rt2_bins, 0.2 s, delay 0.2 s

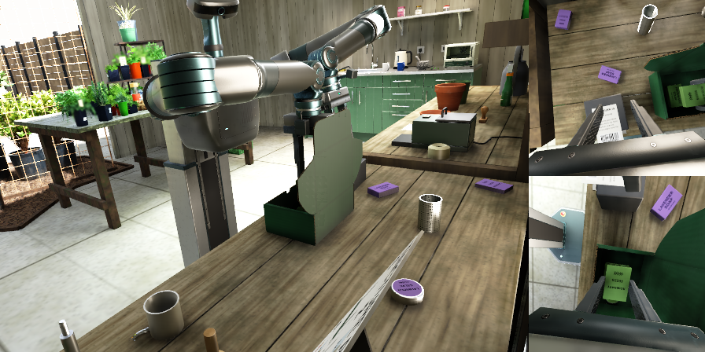R 479 -120 118, 0 0 -100, 100 0 0, 53. L 476 93 151, 26 0 -97, 1 -100 0, 63. Base. Camera 941 -881 449, -60 73 -34, 79 61 -9

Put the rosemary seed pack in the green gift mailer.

0 128 128 103 128 128 128 169 128 128 128 128 128 128 129 128 128 128
